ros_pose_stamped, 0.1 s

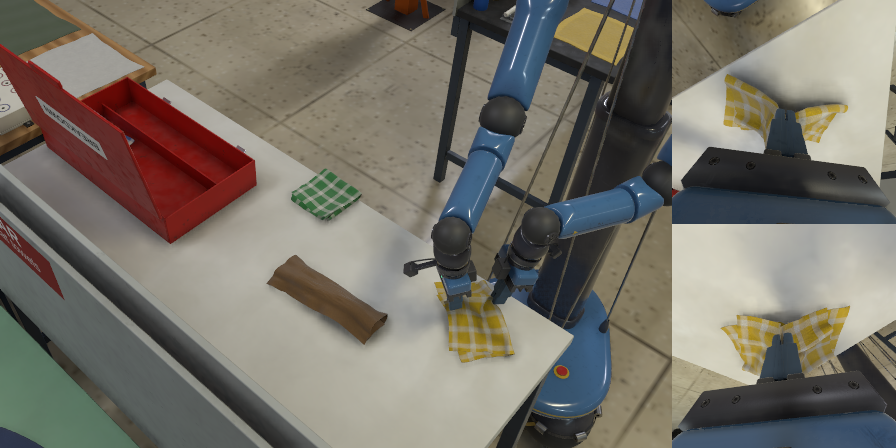R 560 -30 72, -14 11 -98, -60 -80 0, 3. L 481 33 73, 16 -11 -98, 58 82 0, 2. Base. Camera 1457 400 1305, -52 -46 -72, -68 74 3
right_pose: {position: {x: 0.5597, y: -0.0304, z: 0.0721}, orientation: {x: -0.946, y: 0.313, z: 0.084, w: 0.029}}
right_gripper: {position: 0.0027}
left_pose: {position: {x: 0.4807, y: 0.0325, z: 0.0729}, orientation: {x: 0.300, y: 0.949, z: -0.029, w: 0.095}}
left_gripper: {position: 0.0020}
base: {forward: 0.0000, left: 0.0000, turn_left: 0.000}

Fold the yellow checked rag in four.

right_pose: {position: {x: 0.5604, y: -0.0320, z: 0.0870}, orientation: {x: -0.938, y: 0.336, z: 0.069, w: 0.043}}
right_gripper: {position: 0.0000}
left_pose: {position: {x: 0.4842, y: 0.0338, z: 0.0875}, orientation: {x: 0.328, y: 0.940, z: -0.016, w: 0.093}}
left_gripper: {position: 0.0000}
